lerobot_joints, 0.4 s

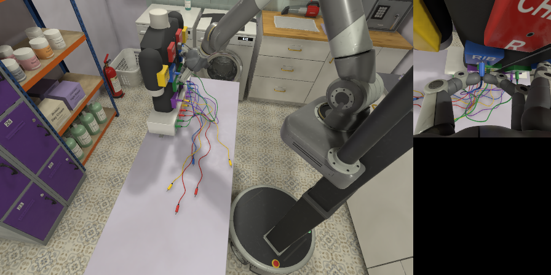R joints 2 35 25 110 106 -3 -50, 687 262 305, 52 35 -78, 71 -68 17, 4, tips 0 -16 157, 30 117 163, 0 11 160, -30 115 165. Torso joints 960. Base. Camera -99 689 887, 51 -39 -76, -58 -81 3
{"j1.pos": 1.6, "j2.pos": 34.6, "j3.pos": 25.5, "j4.pos": 109.8, "j5.pos": 105.9, "j6.pos": -3.1, "j7.pos": -50.0, "grip.pos": 3, "thumb_x.pos": 0.0, "thumb_y.pos": -15.8, "thumb_z.pos": 157.0, "index_x.pos": 30.3, "index_y.pos": 117.3, "index_z.pos": 163.5, "middle_x.pos": 0.0, "middle_y.pos": 11.4, "middle_z.pos": 159.5, "ring_x.pos": -30.3, "ring_y.pos": 114.9, "ring_z.pos": 164.5, "t1.pos": 960.4, "forward.pos": 0.0, "left.pos": 0.0, "turn_left.pos": 0.0}

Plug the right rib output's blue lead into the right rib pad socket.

{"j1.pos": 1.5, "j2.pos": 35.1, "j3.pos": 26.1, "j4.pos": 108.9, "j5.pos": 106.1, "j6.pos": -3.7, "j7.pos": -49.8, "grip.pos": 0, "thumb_x.pos": 0.0, "thumb_y.pos": -7.7, "thumb_z.pos": 153.6, "index_x.pos": 30.3, "index_y.pos": 115.9, "index_z.pos": 164.9, "middle_x.pos": 0.0, "middle_y.pos": -0.6, "middle_z.pos": 153.5, "ring_x.pos": -30.3, "ring_y.pos": 111.9, "ring_z.pos": 166.5, "t1.pos": 960.5, "forward.pos": 0.1, "left.pos": 0.0, "turn_left.pos": 0.0}
